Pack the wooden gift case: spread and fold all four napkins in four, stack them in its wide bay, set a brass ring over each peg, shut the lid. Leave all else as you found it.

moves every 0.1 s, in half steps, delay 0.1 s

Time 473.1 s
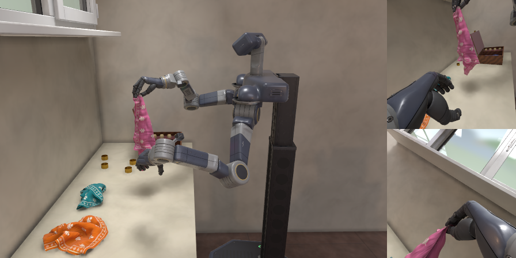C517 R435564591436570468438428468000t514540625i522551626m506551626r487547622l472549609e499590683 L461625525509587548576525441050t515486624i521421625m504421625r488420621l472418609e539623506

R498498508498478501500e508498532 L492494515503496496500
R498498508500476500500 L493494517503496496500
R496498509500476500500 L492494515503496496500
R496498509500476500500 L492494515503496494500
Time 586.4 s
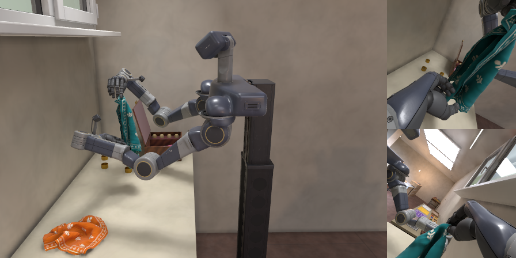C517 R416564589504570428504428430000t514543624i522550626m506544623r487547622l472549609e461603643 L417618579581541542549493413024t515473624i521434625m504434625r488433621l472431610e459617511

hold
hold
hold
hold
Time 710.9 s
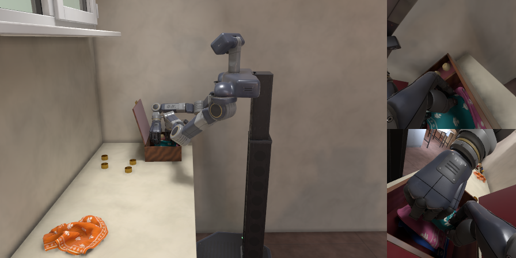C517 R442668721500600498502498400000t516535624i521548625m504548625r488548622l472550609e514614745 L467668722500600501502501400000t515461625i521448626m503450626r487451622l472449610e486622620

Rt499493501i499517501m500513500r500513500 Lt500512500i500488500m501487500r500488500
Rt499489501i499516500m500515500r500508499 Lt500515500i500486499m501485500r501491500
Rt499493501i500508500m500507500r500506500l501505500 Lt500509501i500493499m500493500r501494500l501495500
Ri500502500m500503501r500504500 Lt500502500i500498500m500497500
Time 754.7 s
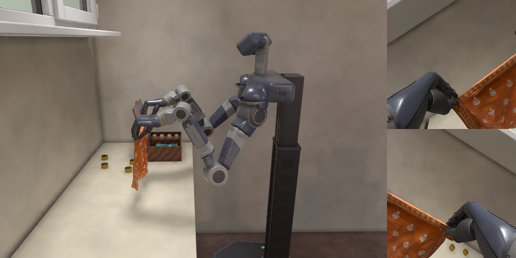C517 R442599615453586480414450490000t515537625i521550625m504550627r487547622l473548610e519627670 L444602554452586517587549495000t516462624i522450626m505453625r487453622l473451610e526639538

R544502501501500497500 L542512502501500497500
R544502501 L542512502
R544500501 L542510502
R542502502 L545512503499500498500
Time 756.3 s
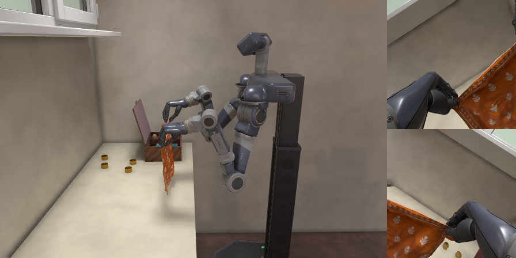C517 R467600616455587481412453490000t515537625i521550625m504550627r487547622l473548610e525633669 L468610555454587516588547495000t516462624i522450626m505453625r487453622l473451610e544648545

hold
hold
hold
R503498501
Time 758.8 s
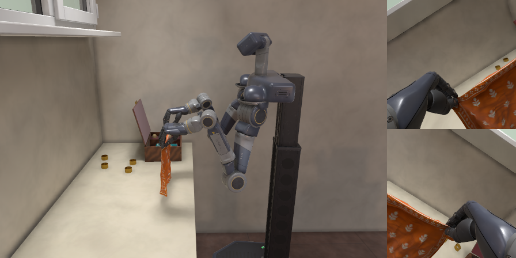C517 R467612622455588484412453496000t515537625i521550625m504550627r487547622l473548610e538642672 L468612560455588517589546495000t516462624i522450626m505453625r487453622l473451610e546649547

R495524496500504496500 L495508496498500496500
R492518489500502496500 L491508491
R488512482501502497500 L489508483500500496500
R488508477501502497500 L488506477
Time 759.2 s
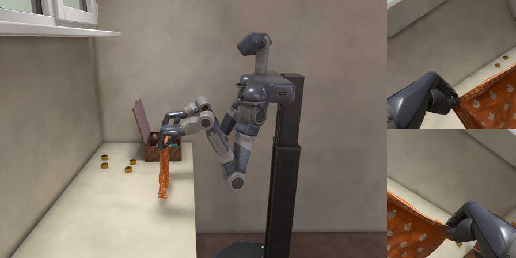C517 R465617619457589485410456498000t515537625i521550625m504550627r487547622l473548610e538642671 L466614558458589516590544495000t516462624i522450626m505453625r487453622l473451610e545649547

R489504476501500497500 L489504474498500496500
R489502476501500497500 L491502475
R490500478501500497500 L492500477499498498500
R494500480501500497500 L492500481499498498500
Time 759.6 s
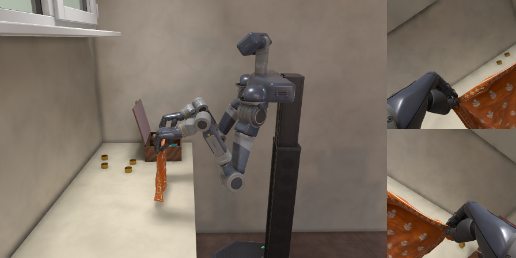C517 R462618614459590486409458498000t515537625i521550625m504550627r487547622l473548610e534640668 L463615553460590515591542495000t516462624i522450626m505453625r487453622l473451610e543648544

R495500487 L495500487
R498498492 L497500490
R501498497
hold
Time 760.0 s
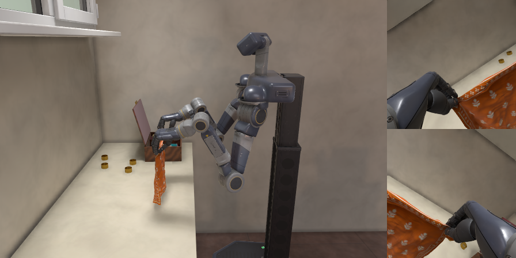C517 R461618611460591487409459498000t515537625i521550625m504550627r487547622l473548610e532639667 L462616550460590515591541495000t516462624i522450626m505453625r487453622l473451610e542648544

hold
hold
hold
R501500502
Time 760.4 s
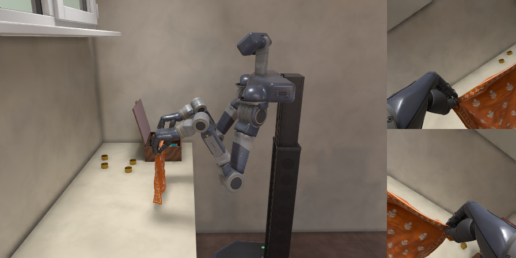C517 R461618611460590486409459498000t515537625i521550625m504550627r487547622l473548610e532639667 L462616550460590515591541495000t516462624i522450626m505453625r487453622l473451610e542648544

hold
hold
hold
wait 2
R501500502501500497500 L498504501499500498500
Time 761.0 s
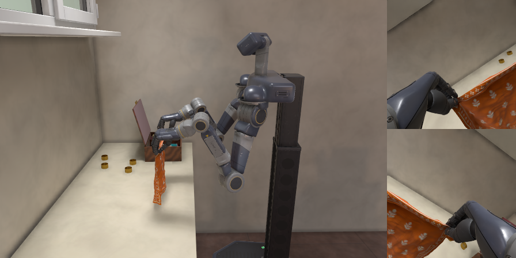C517 R461618612460591486409459498000t515537625i521550625m504550627r487547622l473548610e532639667 L462616550460590515591541495000t516462624i522450626m505453625r487453622l473451610e542648544

R496502502 L494510501498500496500
R489504501501500497500 L489518501498500496500
R483506502502500495500 L486526503497498495500
R478510501501500493500 L481532503499498494500
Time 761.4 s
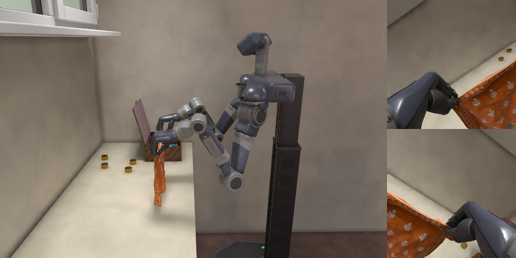C517 R458619612463592487407462497000t515537625i521550625m504550627r487547622l473548610e530638667 L460620550463592513592538495000t516462624i522450626m505453625r487453622l473451610e543648544

R475514500502498492500 L478534501498496492500
R470516500503498494500 L475534500496496493500
R468520499502500495500 L474530503496498493500
R466522500502500495500e484486504 L474528503496498493500
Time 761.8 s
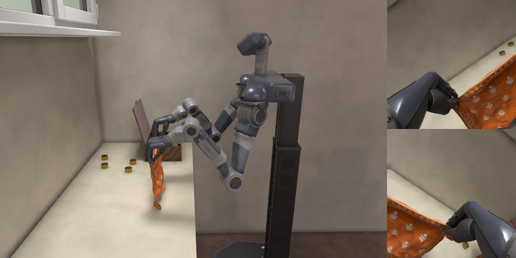C517 R451623611468594489406467496000t515537625i521550625m504550627r487547622l473548610e528636666 L454628550469594511595532496000t516462624i522450626m505453625r487453622l473451610e542648545

R466524500503498494500 L474526503497498495500
R467526502503498494500 L476524502497498495500
R467526502502500495500 L476524502497498495500
R466526500502502495500 L476524502497498495500
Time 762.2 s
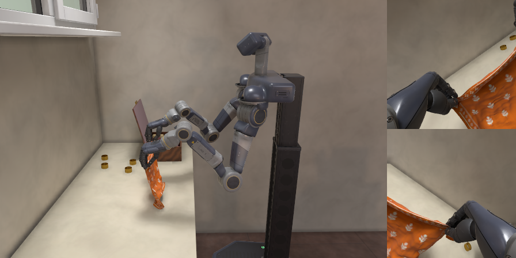C517 R443630611474596491404473494000t515537625i521550625m504550627r487547622l473548610e525633667 L447634550474596508596527497000t516462624i522450626m505453625r487453622l473451610e540647545

R468526499502500495500 L474526503497498495500t505461478
R468526499503500494500 L473526501497498495500e485492490
R469528501503500494500 L474526503496498493500
R469526501502500495500 L475526500496498493500
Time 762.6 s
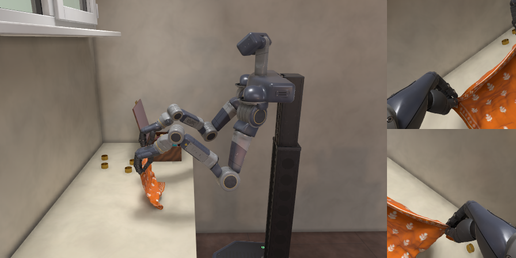C517 R436636611478597493403478494000t515537625i521550626m504550627r487547622l473548610e522630665 L442640550478597506597522498000t516462624i522450626m505453625r487453622l473451610e537646543

R469528501502502495500 L474526503499498494500
R469528501502502495500 L474526503499498494500
R470528500501500493500 L476526502497498495500
R473526501502500495500 L478524501497498495500
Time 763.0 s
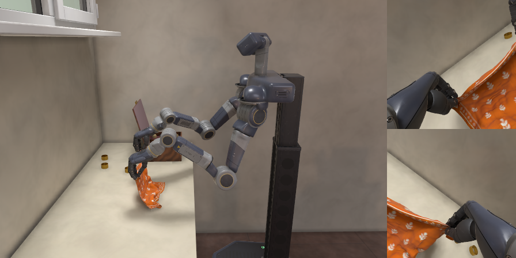C517 R429642611483598495402483494000t515537625i521550626m504550627r487547622l473548610e519627663 L436646550483598505599517499000t516462624i522450626m505453625r487453622l473451610e534645543

R478522501503500496500 L480520501
R485516501501500497500 L487514500498500496500
R490510503499500498500 L492508502
R496506502
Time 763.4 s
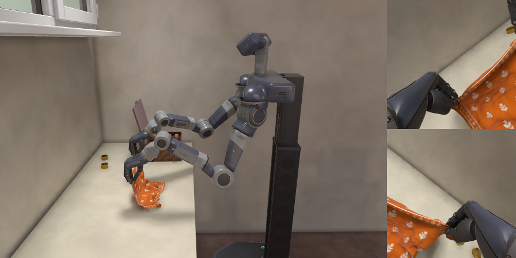C517 R425647611486599495401486494000t515537625i521550626m504550627r487547622l473548610e517625662 L432650550486599503599514499000t516462624i522450626m505453625r487453622l473451610e532643543

L501500502
hold
hold
R504498503 L504498503
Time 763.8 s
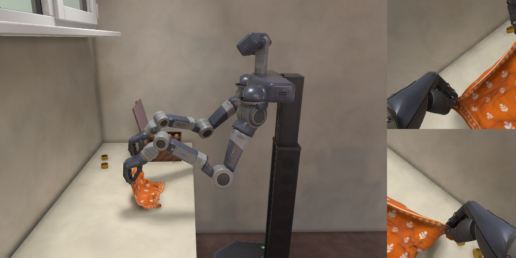C517 R425647611486599495401486494000t515537625i521550626m504550627r487547622l473548610e517625661 L432650550486599503599514499000t516462624i522450626m505453625r487453622l473451610e532643543

R506498503 L506498503 B501500500
R509498504 L511498503 B503501500
R513498502 L513498502 B505502500
R514500501 L513500502 B507502500
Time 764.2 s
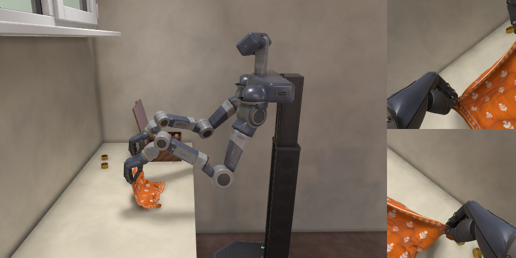C517 R425647611486599495401486494000t515537625i521550626m504550627r487547622l473548610e516626662 L433650550486599503599514499000t516462624i522450626m505453625r487453622l473451610e532644543

R517500502 L517500502 B508502500
R521498505 L521498505 B509502500
R525498505 L525498505 B511503500
R528498505502500499500 L527496504 B512503500
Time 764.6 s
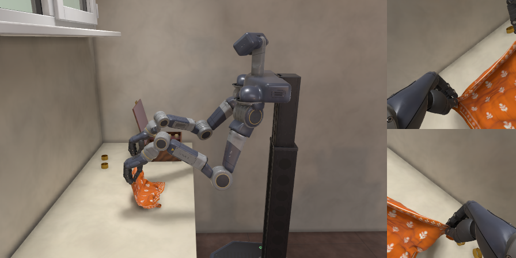C517 R425647611486599495401486494000t515537625i521550626m504550627r487547622l473548610e515628662 L433650550486599503599514499000t516462624i522450626m505453625r487453622l473451610e531646543

R528500505 L527498504 B513503500
R530500505 L530500505 B513503500
R532498505 L532500505501500497500 B514504500
R532498505 L534498504 B515504500
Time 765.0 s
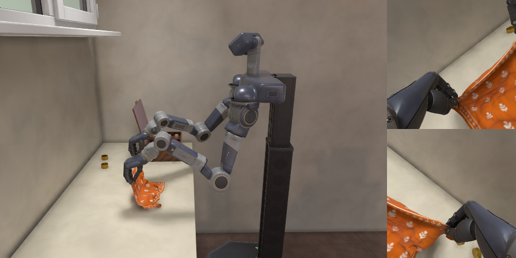C517 R425647611486599496401486494000t515537625i521550626m504550627r487547622l473548610e512632663 L433650550486599504599514499000t516462624i522450626m505453625r487453622l473451610e529648544

R534498504 L534498504500500500500 B516504500
R534500504 L533498507 B516504500
R533500507 L533498507 B516504500
R533498507e516512512 L535498506 B516504500
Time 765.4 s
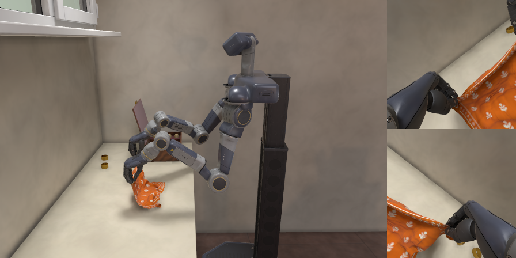C517 R425647611486599496401486494000t515537625i521550626m504550627r487547622l473548610e509635663 L432650550486599504599514499000t516462624i522450626m505453625r487453622l473451610e527650545

R535498506e516510512 L534498504 B515504500
R534498504 L534500504 B515504500
R532500505 L532500505 B514504500
R530500505 L530498505 B514504500
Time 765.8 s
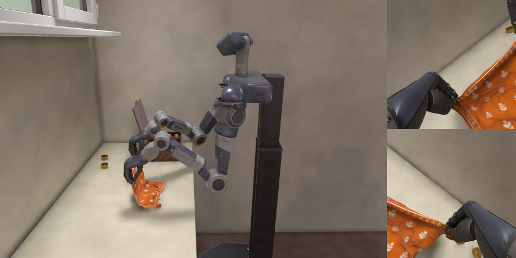C517 R425647611486599496401486494000t515537625i521550626m504550627r487547622l473548610e506638664 L433650550486599504599514499000t516462624i522450626m505453625r487453622l473451610e526651547

R529500503 L528498505 B513504500
R527498504 L527498504 B512503500
R523498506 L524498503 B510502500
R521498505 L522498504 B509502500
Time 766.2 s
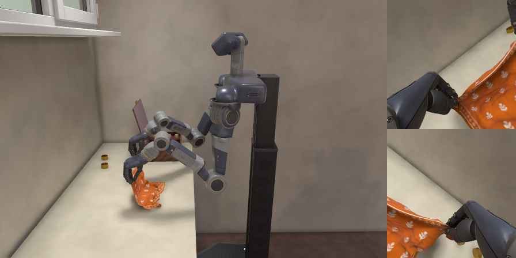C517 R425647611486599496401486494000t515537625i521550626m504550627r487547622l473548610e504640664 L433650550486599504599514499000t516462624i522450626m505453625r487453622l473451610e525652549

R520498503 L518498504 B508502500
R515498503 L515500503 B507502500
R510498502 L512500501 B505502500
R508500502 L508498502 B503501500
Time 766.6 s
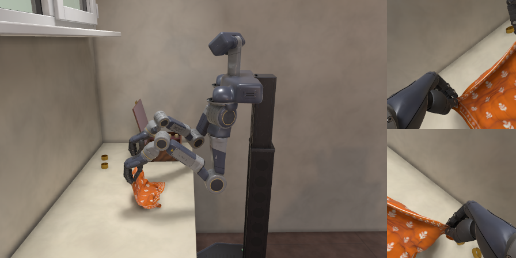C517 R425647611486599496401486494000t515537625i521550626m504550627r487547622l473548610e503641664 L432650550486599504599514499000t516462624i522450626m505453625r487453622l473451610e525652549

R507500501 L505498502 B502500500
R505498502
hold
hold
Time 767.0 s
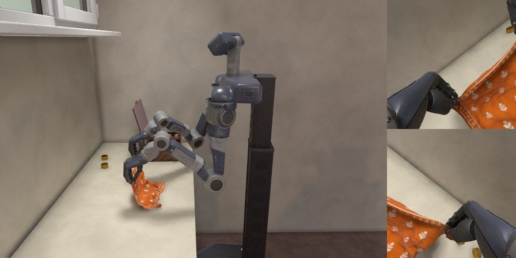C517 R425647611486599496401486494000t515537625i521550626m504550627r487547622l473548610e503642664 L432650550486599504599514499000t516462624i522450626m505453625r487453622l473451610e525652550

hold
R497502499 L498502501
R491508500502500499500 L494508501499500498500
R485514501501500497500 L487512500498500496500
R480518501501502497500 L482516500498498496500
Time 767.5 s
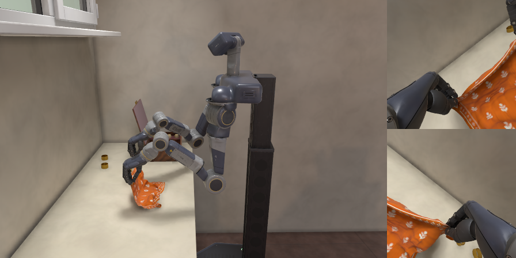C517 R423649611488599497401487494000t515537625i521550626m504550627r487547622l473548610e502641664 L431652550488599503599512499000t516462624i522450626m505453625r487453622l473451610e523652549

R475522500503502496500 L478520501498498496500
R472524499 L473522501497498495500
R472524499503500496500 L473522501497498495500
R472526499503502496500 L475522500496500497500
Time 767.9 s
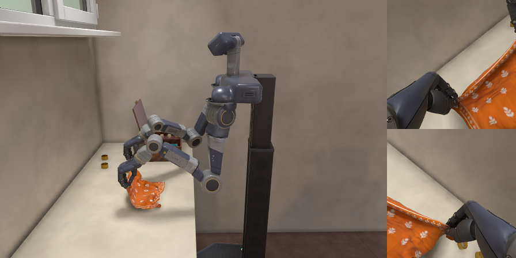C517 R417654610491600499401490495000t515537625i521550626m504550627r487547622l473548610e499639663 L425657550492600501600508500000t516462624i522450626m505453625r487453622l473451610e519651547

R470526500501502497500 L475524500498500496500
R470524500 L473522501498498496500
R470524500501500497500 L473522501498498496500
R473526501501502497500 L475522500501498497500
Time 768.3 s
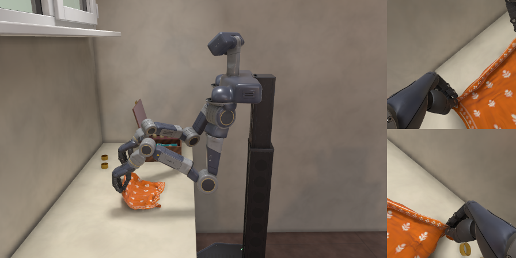C517 R410660610493600500400493495000t515537625i521550626m504550627r487547622l473548610e496637661 L419662550495600500600505501000t516462624i522450626m505453625r487453622l473451610e515650546

R471524502499502498500 L475522500501498497500
R471524502499502498500 L475522500
R470524500 L475522500499500498500
R470526500 L475522500500498496500
